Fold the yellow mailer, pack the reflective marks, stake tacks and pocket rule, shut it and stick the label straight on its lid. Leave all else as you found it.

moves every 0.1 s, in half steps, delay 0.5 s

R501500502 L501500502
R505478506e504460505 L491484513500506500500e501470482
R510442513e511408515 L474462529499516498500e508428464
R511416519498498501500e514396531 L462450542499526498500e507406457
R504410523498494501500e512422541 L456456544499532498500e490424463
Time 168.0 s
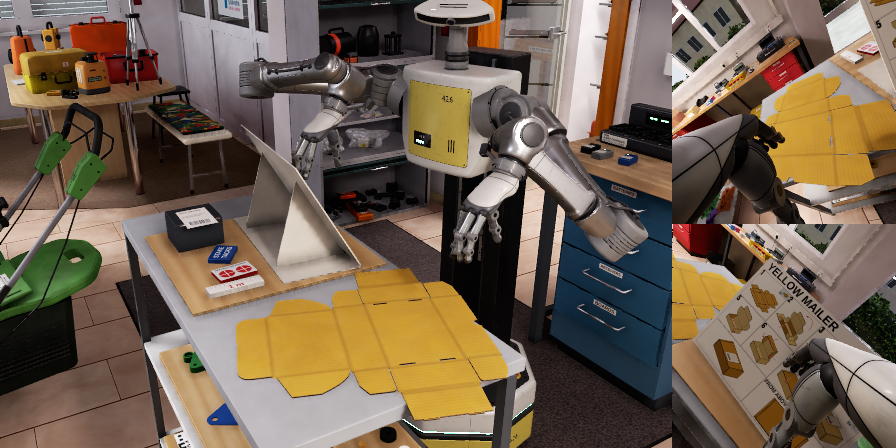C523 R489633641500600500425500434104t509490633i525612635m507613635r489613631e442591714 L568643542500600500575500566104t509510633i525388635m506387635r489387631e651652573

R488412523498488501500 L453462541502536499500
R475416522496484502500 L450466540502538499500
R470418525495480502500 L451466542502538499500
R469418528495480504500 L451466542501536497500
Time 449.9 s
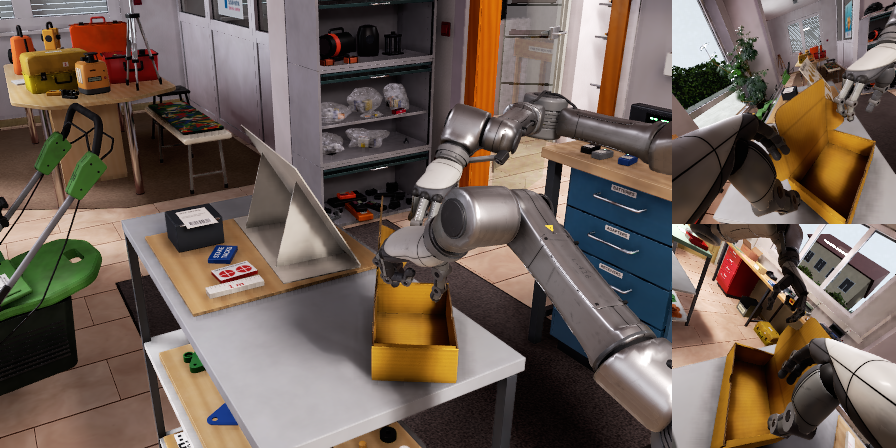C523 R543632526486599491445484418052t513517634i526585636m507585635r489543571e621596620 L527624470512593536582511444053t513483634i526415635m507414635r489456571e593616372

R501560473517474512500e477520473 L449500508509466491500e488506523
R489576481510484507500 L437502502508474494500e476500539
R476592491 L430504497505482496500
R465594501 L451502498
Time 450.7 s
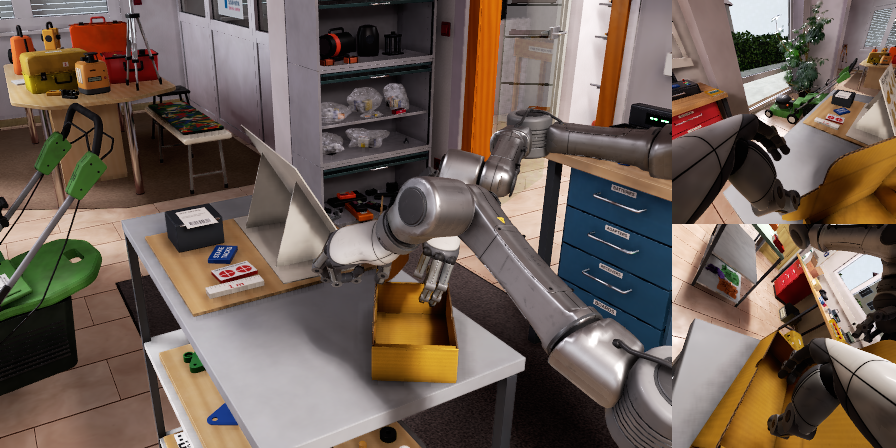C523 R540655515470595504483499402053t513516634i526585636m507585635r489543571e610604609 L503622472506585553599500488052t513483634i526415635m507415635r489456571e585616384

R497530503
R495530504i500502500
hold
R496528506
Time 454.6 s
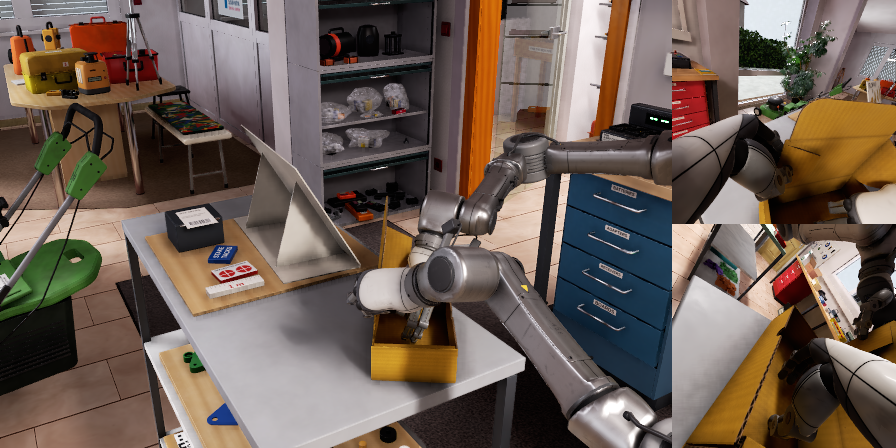C523 R533673515468595500484495401052t513516633i525583635m507585635r489543571e609617605 L516640485506570571600500492000t519452629i524436632m506435631r489455564e592639384

L501504522t503472485i499515494m500516494
Ri505518501 L501504522t503472485
L501504522t503472484i498515494
Ri506518501 Lt503472484
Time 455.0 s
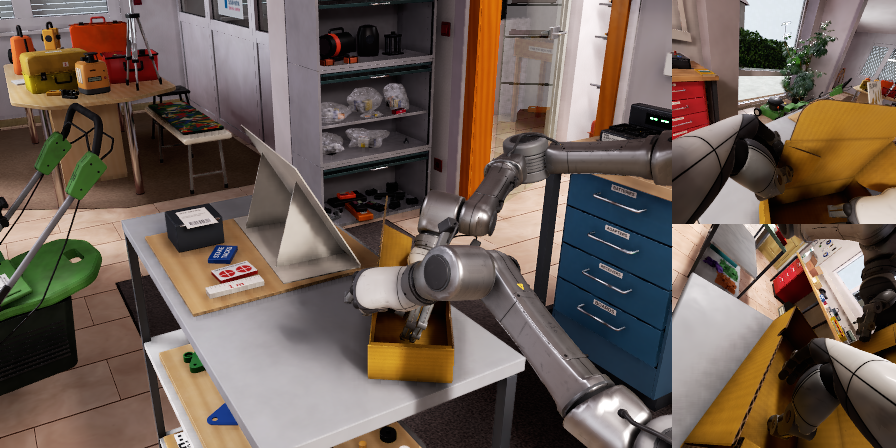C523 R533673515468595502483496402052t513515634i524583634m507585635r489543571e609617605 L515640486506570571600500492000t518452630i524437633m506435632r489454561e591639385

Rt500501499 L504504518t503472484
Ri506516501 Lt503472484
Lt503472484
Ri507515501 L507504515t503472484
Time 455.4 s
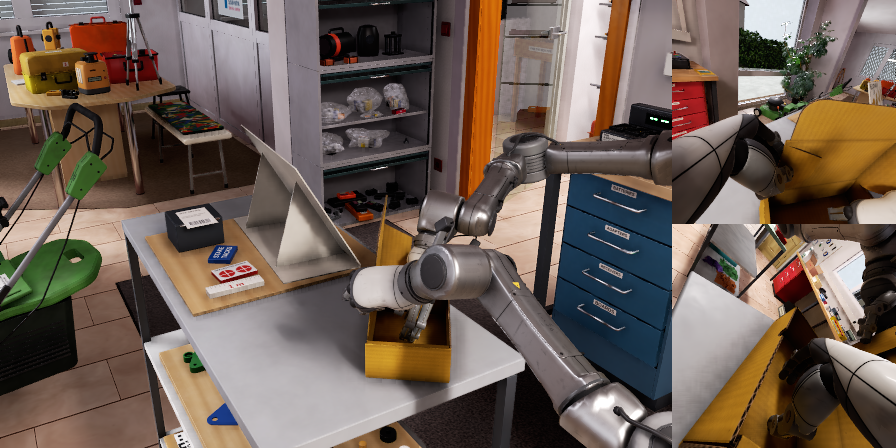C523 R532673516468595502483496402053t513515634i524584634m507585635r489543571e609617605 L513640486506570571600500492000t518452630i525438633m508436632r489454560e591639386

L508504514t502478489i499511496m498512495
Rt500500501 L510504513t501483492i499508497m498510496
Ri507515500 L509502511t500491496i500504498m499505498
L511502510t500499500i500501500m501501500
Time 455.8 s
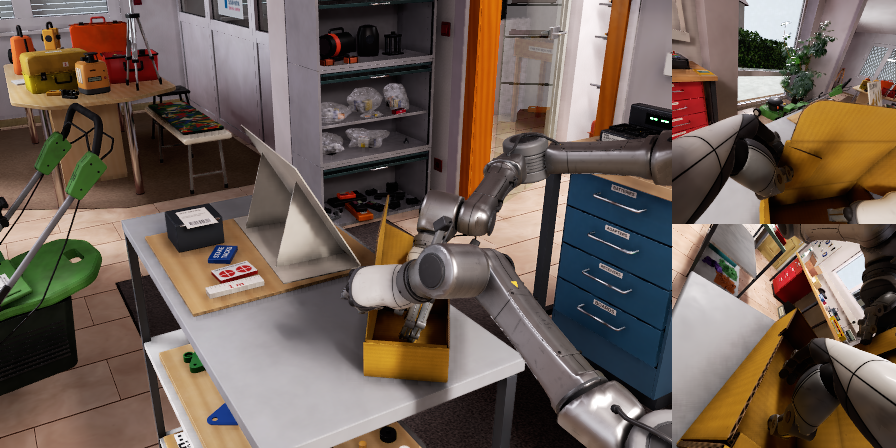C523 R532673516468595501483495402053t513516634i524586635m507585635r489543571e609617605 L513640487506570571600500492000t518452630i524438633m508436633r489454560e590639387

L512502508t500501500i499500500m501501500
Ri507514500 L511502506i499500500m501501500
L510502502
L511502499t500500499i500502499m500502499
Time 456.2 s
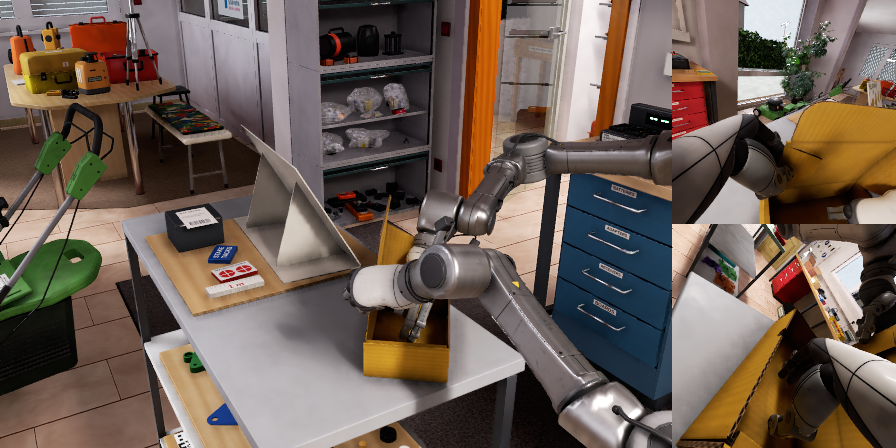C523 R532672516468595501483495402053t513516633i525586636m507585635r489543571e609617605 L514640487506570571600500492000t518452630i524438633m507435633r489454560e591639386

Rt500499500 L510502498t499505500i500499499m500500499
Ri507513499 L508502494t497515502i501494500m499496500r500502505
L507502492t497516503m499498500r500501506
Ri507512499 L504502489t496520503i501492500m498495500r500501506
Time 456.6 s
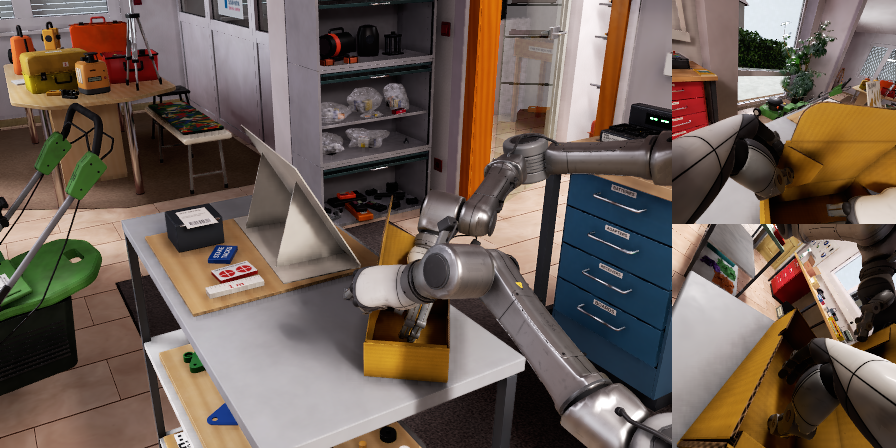C523 R532672516467594500482494402053t513516634i525586636m507585635r489543571e609618606 L515640487506570571600500492006t518455631i524434634m508432634r489454560e591639386

Rt500497500i507510500 L499502487t497516502i501493500m498497500r500501506
L498502486t498512501i500491500m498494500
Ri506509501 L496500486497500499500t500502500i500495501r500501504
Ri506509501 L497498488496500500500t500500499i500496501m499494500
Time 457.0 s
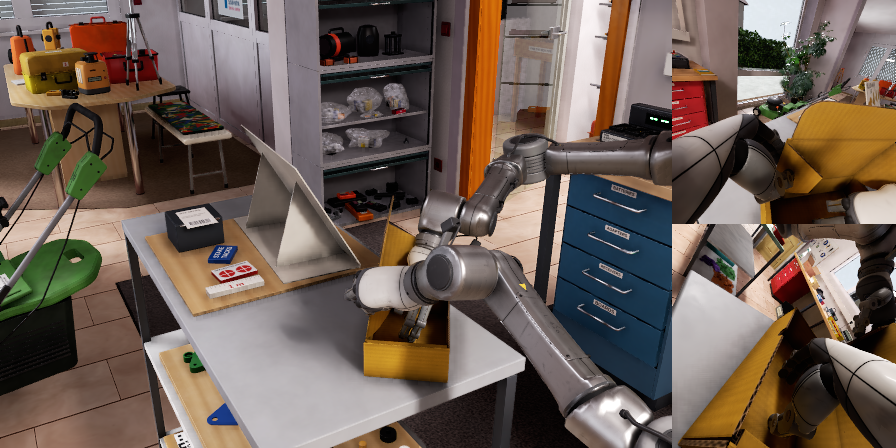C523 R532672516467594500482494402053t513517634i526588636m507585635r489543571e609618606 L516640486506570572600500491016t517460631i525428635m508426634r489454561e592639384

Rt500498500i506509501 L496498486494500501500t500501500i500497500m500496500
Ri506509501 L495500485494500501500i500498500m501498500
L489486472492500501500
Ri506508501 L482462451486500502500t500501500i500501500m501501500
